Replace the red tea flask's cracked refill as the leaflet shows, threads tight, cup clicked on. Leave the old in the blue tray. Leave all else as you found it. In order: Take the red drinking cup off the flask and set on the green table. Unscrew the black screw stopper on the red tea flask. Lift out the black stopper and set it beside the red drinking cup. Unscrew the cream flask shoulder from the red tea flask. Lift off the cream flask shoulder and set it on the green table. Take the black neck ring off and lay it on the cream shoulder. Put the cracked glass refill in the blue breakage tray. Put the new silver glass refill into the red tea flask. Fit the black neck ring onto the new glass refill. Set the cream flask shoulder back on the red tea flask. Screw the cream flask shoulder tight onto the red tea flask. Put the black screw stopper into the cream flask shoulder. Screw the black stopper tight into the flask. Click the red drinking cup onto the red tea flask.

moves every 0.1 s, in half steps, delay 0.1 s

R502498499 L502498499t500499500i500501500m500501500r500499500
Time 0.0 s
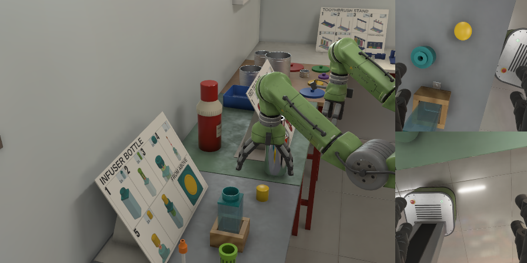C526 R614664590495600498545504589126t518426647i518574647m482574647r482426647e662628534 L546664520497599511599504484126t518574647i518426647m482426647r482574647e599630463

Rt500506500i500494500m500494500r500506500 L500492500498502504500t500495500i500505500m500505500r500495500
Rt500512500i500489500m500489500r500511500 L498480501494508511500i500505500m500505500r500495500
Rt500511500i500489500m500489500r500511500 L494464505486516523500t500495500i500505500m500505500r500495500
Rt500509499i500491499m500491499r500509499 L491446511476524537500t500497500i500504500m500504500r500496500
R496496495501498502500t500505500i500496500m500496500r500504500 L486434512468532546500t500497500i500504500m500504500r500496500
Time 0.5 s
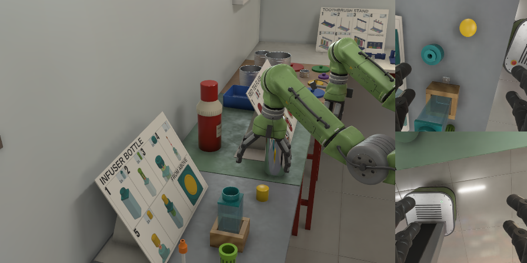C526 R613664590495600498545504589108t518438647i518562647m482562647r482438647e662628535 L545659521486599504596514475120t518568647i518432647m482432647r482568647e600628465

R486490493503494503500t500498500i500499500m500499500r500501500 L482430510462536551500t500497500
R468478488507488508500t500507502i500482501m500482501r500518501 L480434507458538549500t500496502i500508502m500508502r500492502
R447466482509480511500t500498500i500498500m500498500r500502500 L478438505455540546500t500483502i500527502m500527502r500473502
R434456475512472514500t500503500i500495500m500495500r500505500 L476446502454540545500t500497501i500506501m500506501r500494501
R426448469514468517500t500499499i500508499m500508499r500492499 L475456498452540542500t500489500i500516500m500516500r500484500e526504499
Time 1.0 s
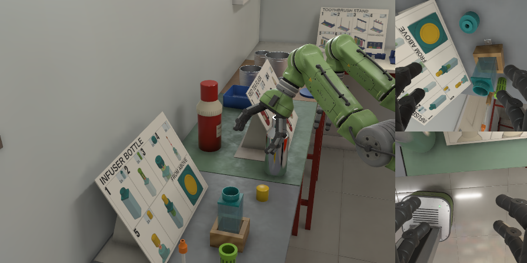C526 R605659587489599503534501594094t518442648i518552648m482552648r482448648e661628535 L538641524443580483568535435090t518556649i518450649m482450649r482550649e607621471

R423442466515466521500 L475462495447540540500t500510498i500484498m500484498r500516498e525508489
R426440463514464522500 L476464497446540539500i500485498m500485498r500515498
R432436461511466525500 L476472497446540536500
R437434457511466528500 L475476495446540536500t500503499
R438434453509470532500 L476482494444540533500i500498499m500498499r500502499
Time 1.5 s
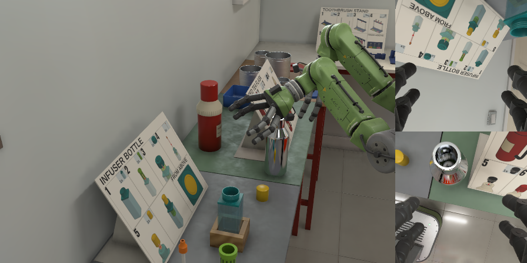C526 R584643579468594509504492600099t518443647i518558647m482558647r482442647e656628536 L530630523413545480528512405112t518564647i518437647m482437647r482563647e612624469

R441434450503476534500e483516504 L478486493444538533500e510516475
R441434450496484538500 L479490494442538531500
R440434454491492542500 L479494494441538533500
R440440462486500541500 L480496496441538533500
R444446469483506538500 L480500496441536533500
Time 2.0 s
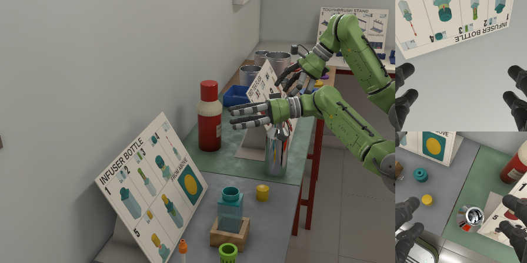C526 R567625566438578502491491599099t518442647i518558647m482558647r482442647e652631537 L524626523401511499497462407113t518564647i518436647m482436647r482564647e617630456

R455458478485508532500 L483502496441536533500
R468472485490508522500 L485504497441536533500
R483486493495504512500 L486506499442536534500
R495494497 L487508498443534536500
L490508498443534538500
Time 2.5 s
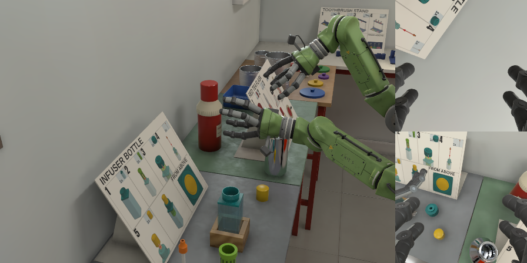C526 R557617562423564498497500600099t518442647i518558647m482558647r482442647e650634537 L519627524406490532490418444113t518564647i518435647m482435647r482564647e622635442

L492510499443534538500
L493512501445536540500
L496512501446536541500
L496514501447534543500
R502500499 L497510503450534546500
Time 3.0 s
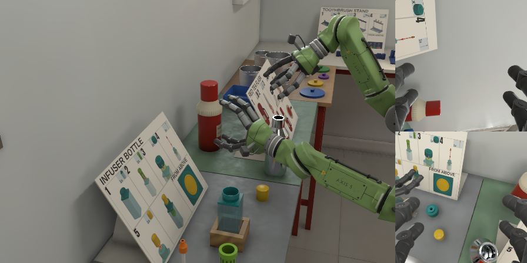C526 R557617562423564498497500600099t518442647i518558647m482558647r482442647e649634537 L517630525426484566515401492113t518564647i518435647m482435647r482564647e625644437

Re500498500 L500508503452534549500e466538516
L503510503454536550500
L505512503456536553500
L505512503458536555500
L505514503460536555500
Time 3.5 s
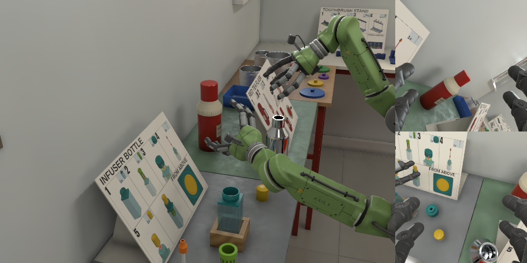C526 R557617562423564498497500600099t518442647i518558647m482558647r482442647e650634537 L518633527457490590560422520113t518564647i518435647m482435647r482564647e616654441

L504514505465536557500
L504516505467538557500
L507520505469538559500
L505522503473538558500
L505524503475536553500
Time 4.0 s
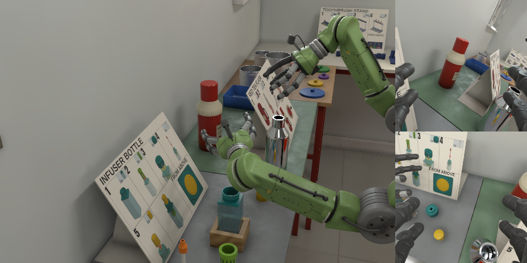C526 R557617562423564498497500600099t518442647i518558647m482558647r482442647e650634537 L520639528491505599595471510113t518564647i518435647m482435647r482564647e599652445

L504520502481528543500
L504516502488520529500
L503508500493512517500
L503502500497504505500
hold
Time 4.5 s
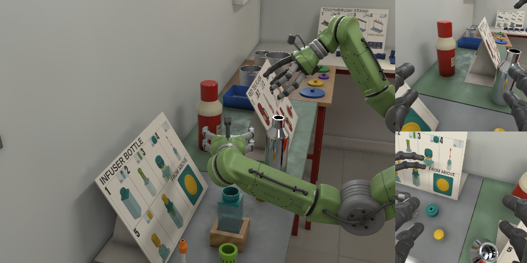C526 R557617562423564498497500600099t518442647i518558647m482558647r482442647e650634537 L520643529507517598600501492113t518564647i518435647m482435647r482564647e589648447

hold
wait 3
R504498499 L504498499
hold
hold
hold
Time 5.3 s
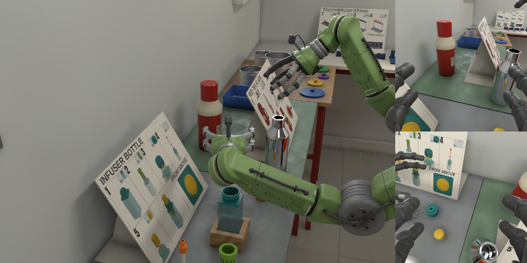C526 R557617562423564498497500600099t518442647i518558647m482558647r482442647e650634537 L521643529507517598600500493113t518564647i518435647m482435647r482564647e589648447

hold
B501497501
B505490502
B511480504
B517470505
B522461507
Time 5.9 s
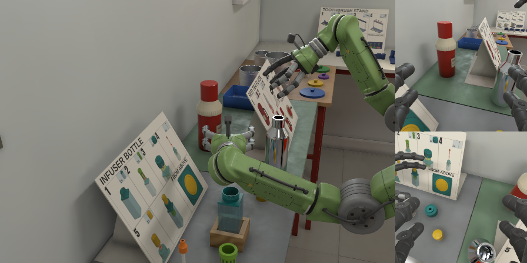C526 R557616564423564498497499600099t518442647i518558647m482558647r482442647e649634542 L520643531506517598600500493113t518564647i518435647m482435647r482564647e589648451

B526454509
B529448510
B531444510
B532442511
B532442512
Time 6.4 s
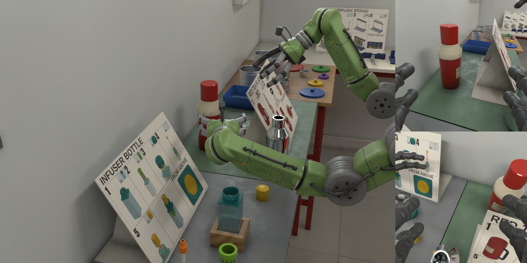C526 R552617591423564495494500600099t518442647i518558647m482558647r482442647e645634570 L517643556503517598600500497113t518564647i518435647m482435647r482564647e588648477

B532443511
B530446510
B527450509
B524456509
B520464507
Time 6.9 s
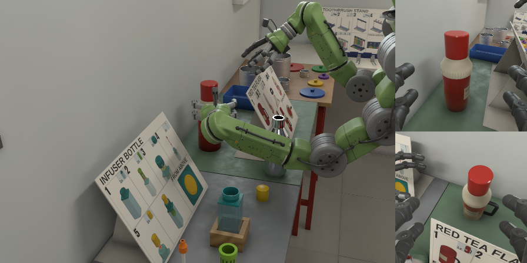C526 R545617621424564492490500599099t518442647i518558647m482558647r482442647e640634603 L512643585499518598600500501113t518564647i518435647m482435647r482564647e586648508

B515473505
B509482503
B504492502
hold
hold
